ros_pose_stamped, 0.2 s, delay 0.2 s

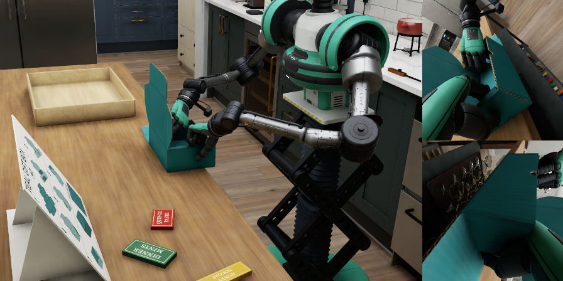R 514 -113 871, 76 -4 -64, 3 100 -2, 0, tips 15 40 124, 22 52 126, 4 51 124, -13 51 120, -28 49 109. L 462 104 893, 31 -14 -94, -5 98 -17, 3, tips 15 -41 122, 24 -58 124, 7 -60 125, -10 -43 55, -22 -42 50. Base. Camera 930 1478 1552, -32 -87 -39, -94 34 2
right_pose: {position: {x: 0.5136, y: -0.1134, z: 0.8711}, orientation: {x: 0.008, y: 0.906, z: -0.017, w: 0.422}}
right_gripper: {position: 0.0000}
right_thumb: {thumb_x: 0.0151, thumb_y: 0.0396, thumb_z: 0.1240}
right_index: {index_x: 0.0218, index_y: 0.0517, index_z: 0.1258}
right_middle: {middle_x: 0.0042, middle_y: 0.0515, middle_z: 0.1240}
right_ring: {ring_x: -0.0127, ring_y: 0.0514, ring_z: 0.1202}
right_little: {little_x: -0.0285, little_y: 0.0494, little_z: 0.1088}
left_pose: {position: {x: 0.4620, y: 0.1041, z: 0.8929}, orientation: {x: -0.039, y: 0.984, z: -0.079, w: 0.153}}
left_gripper: {position: 0.0032}
left_thumb: {thumb_x: 0.0149, thumb_y: -0.0406, thumb_z: 0.1221}
left_index: {index_x: 0.0243, index_y: -0.0582, index_z: 0.1243}
left_middle: {middle_x: 0.0074, middle_y: -0.0596, middle_z: 0.1250}
left_ring: {ring_x: -0.0100, ring_y: -0.0432, ring_z: 0.0553}
left_little: {little_x: -0.0219, little_y: -0.0421, little_z: 0.0505}
base: {forward: 0.0000, left: 0.0000, turn_left: 0.000}

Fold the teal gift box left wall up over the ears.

right_pose: {position: {x: 0.5137, y: -0.1144, z: 0.8645}, orientation: {x: 0.008, y: 0.905, z: -0.015, w: 0.425}}
right_thumb: {thumb_x: 0.0194, thumb_y: 0.0704, thumb_z: 0.1085}
right_index: {index_x: 0.0187, index_y: 0.0317, index_z: 0.1169}
right_middle: {middle_x: 0.0046, middle_y: 0.0443, middle_z: 0.1203}
right_ring: {ring_x: -0.0123, ring_y: 0.0497, ring_z: 0.1190}
right_little: {little_x: -0.0285, little_y: 0.0474, little_z: 0.1088}
left_pose: {position: {x: 0.4622, y: 0.1028, z: 0.8926}, orientation: {x: -0.023, y: 0.990, z: 0.031, w: 0.135}}
left_gripper: {position: 0.0000}
left_thumb: {thumb_x: 0.0178, thumb_y: -0.0656, thumb_z: 0.1092}
left_index: {index_x: 0.0217, index_y: -0.0464, index_z: 0.1192}
left_middle: {middle_x: 0.0053, middle_y: -0.0432, middle_z: 0.1159}
left_ring: {ring_x: -0.0102, ring_y: -0.0432, ring_z: 0.0554}
left_little: {little_x: -0.0215, little_y: -0.0421, little_z: 0.0506}
